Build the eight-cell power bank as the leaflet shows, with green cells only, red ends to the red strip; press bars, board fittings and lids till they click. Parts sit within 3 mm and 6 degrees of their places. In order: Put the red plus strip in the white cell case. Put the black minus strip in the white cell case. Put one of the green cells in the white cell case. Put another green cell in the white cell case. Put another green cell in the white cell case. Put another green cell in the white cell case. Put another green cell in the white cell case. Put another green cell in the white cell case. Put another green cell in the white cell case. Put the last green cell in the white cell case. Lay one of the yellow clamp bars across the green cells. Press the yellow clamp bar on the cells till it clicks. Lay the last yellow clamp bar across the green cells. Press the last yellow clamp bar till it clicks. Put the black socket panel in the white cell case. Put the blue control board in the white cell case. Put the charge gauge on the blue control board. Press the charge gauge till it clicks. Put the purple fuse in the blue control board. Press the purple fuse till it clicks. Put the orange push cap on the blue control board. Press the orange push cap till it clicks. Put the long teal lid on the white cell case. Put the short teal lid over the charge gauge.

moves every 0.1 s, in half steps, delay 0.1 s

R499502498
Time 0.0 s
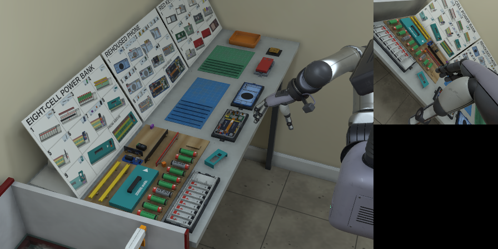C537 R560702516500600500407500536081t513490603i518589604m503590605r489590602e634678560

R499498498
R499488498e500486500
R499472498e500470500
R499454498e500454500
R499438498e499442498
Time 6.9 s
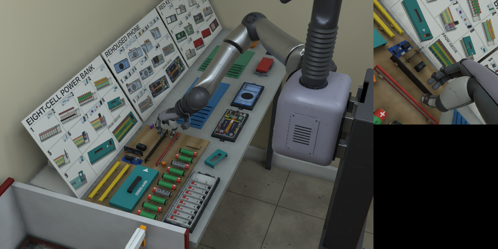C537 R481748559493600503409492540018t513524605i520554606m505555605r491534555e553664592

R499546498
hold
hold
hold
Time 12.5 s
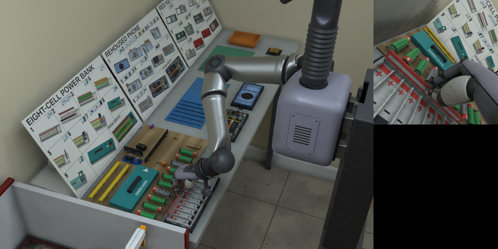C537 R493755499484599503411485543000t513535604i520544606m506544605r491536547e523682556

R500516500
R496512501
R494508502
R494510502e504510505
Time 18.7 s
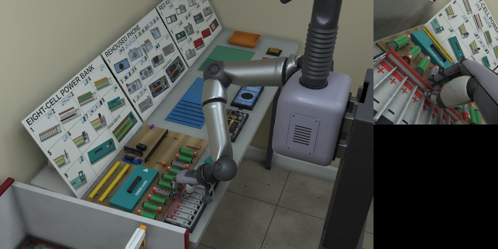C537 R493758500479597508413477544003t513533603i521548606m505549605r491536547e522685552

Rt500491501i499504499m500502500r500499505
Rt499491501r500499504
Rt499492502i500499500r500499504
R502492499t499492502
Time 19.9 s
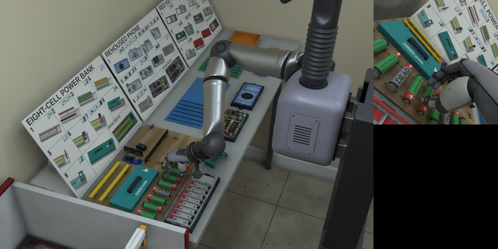C537 R486752519483598506411482543019t512523604i520555605m505555605r491534555e528675568

R450498646e570468582
R450500646498498491500
R452502645498496491500
R453504636497496490500
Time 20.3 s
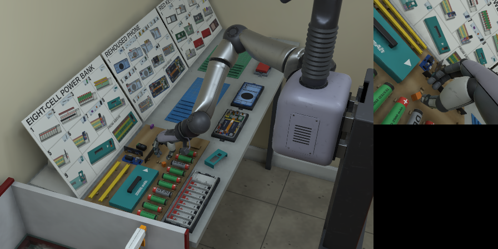C537 R478752542488599505410487541019t512524605i520555605m505555605r491534555e538669581

R458506623497496492500
R469516594498498494500
R478522564
R490520533
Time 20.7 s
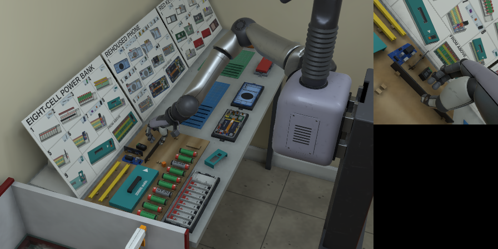C537 R472753560493600503409492540018t512524605i520555605m505555605r491534555e545666586

hold
R498506504
hold
hold
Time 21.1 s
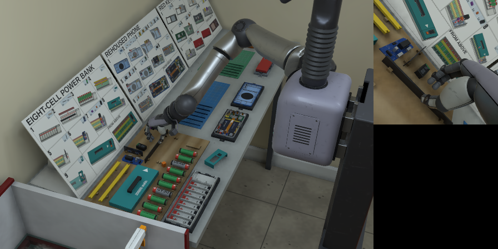C537 R471755563493600503409492540018t512524605i520555605m505555605r491534555e545667587

hold
R502512499
R502522499
R502528499
R502526499
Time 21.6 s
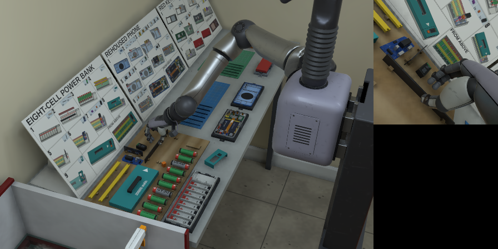C537 R471757563493600503409492540018t512524605i520555605m505555605r491534555e545668586

R502520499
hold
hold
Rt500505500i500497501m500496500
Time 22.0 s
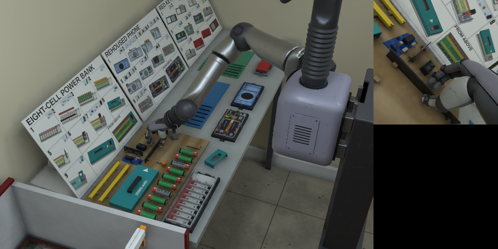C537 R471760563493600503409492540018t512524605i520555605m505555605r491534555e544670586

Rt500506500m500495500
Rt500506500i500495500m500495500
Rt500506500i500493500m500495500
Rt500506500i500493500m500495500
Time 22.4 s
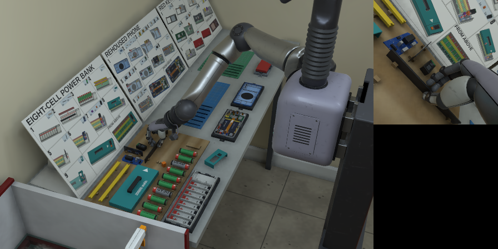C537 R471760563493600503409492540009t512529605i520551606m505550605r491534555e544670586

Rt500506500i500494500m500495500
R500498500t500505500i500494500m500495500
R500490500t501509497i499494498m500496498e506498505
R502478496t503526487i497487494m499489493r500500498
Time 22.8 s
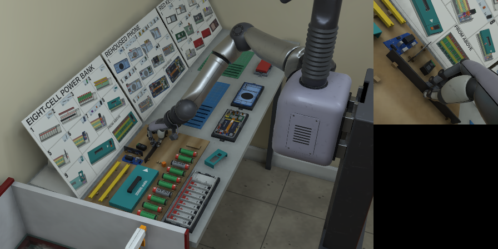C537 R471760563493600503409492540000t512533606i521545607m505546606r491534555e544670586

R508460481t506539474i495481489m498483488
R518448461t508542469i494480488m498483488r500500497
R535456431t508543469i493478487m498481488
R550470404t508542470r500500498
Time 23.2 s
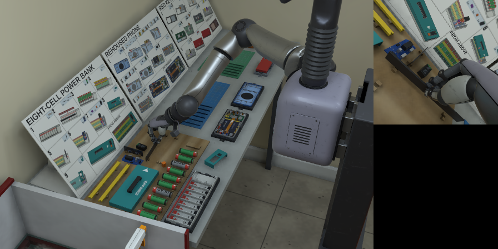C537 R473754560493600503409492540000t512536604i520544606m506545604r491534553e545667587

R561488386t507541471i493476487r500500498e479504483
R565494378i493477487m498479487r500500498
R567500374
R566500372m498479486r500501498
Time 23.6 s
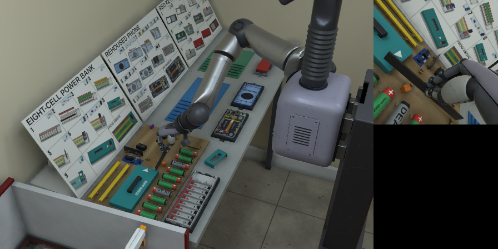C537 R482751543493600503409492540000t512536604i520544606m505545605r491534550e543666585

R568502371
R569502372e443532438
R569502372t508541470r500501498
R567502374
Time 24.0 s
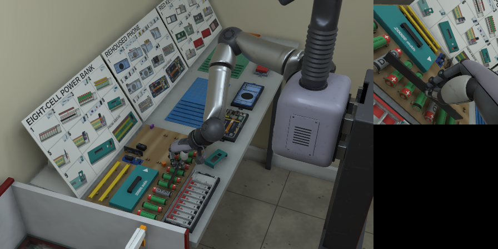C537 R492751523493600503409492540000t512536604i520544606m505545605r491535549e534669576

R566502375
R564504379
R557506394
R548510411
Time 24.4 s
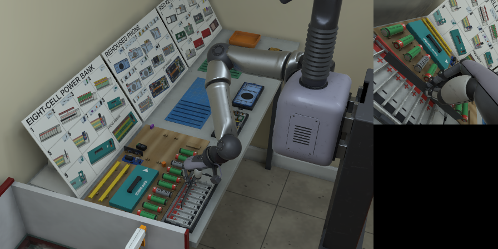C537 R502751504493600503409492540000t512536604i520544606m505545605r491536547e525675563

R534516436e483538445
R523520457
R513518478
hold
